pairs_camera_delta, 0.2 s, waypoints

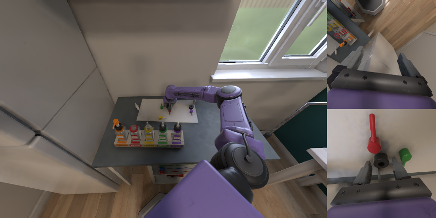R 42 -34 901, -5 37 93, -99 8 -8, 55. L -399 64 104, 0 69 72, -79 44 -43, 94. Base. Head -38 46. Camera 653, 0 -69 -72

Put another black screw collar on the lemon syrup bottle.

R: position x=+0 y=+0 z=+0 grip=-22 | L: position x=+0 y=+0 z=+0 | base forward=+0 left=+0 turn_left=+0.0
